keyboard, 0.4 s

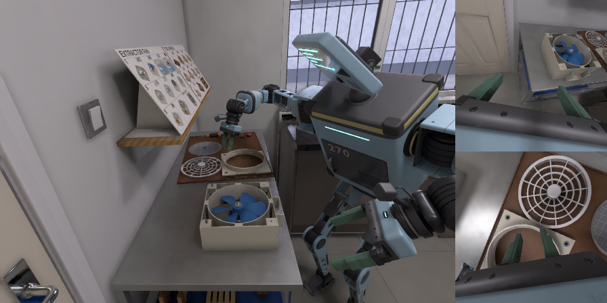R -36 487 1077, -28 93 -23, -63 0 78, 36. L 208 387 353, -71 64 28, 36 -1 93, 110. Base. Camera 606, -3 43 90, 100 6 0

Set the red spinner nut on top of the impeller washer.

R> d18 f20 w89 i3 q2 l3
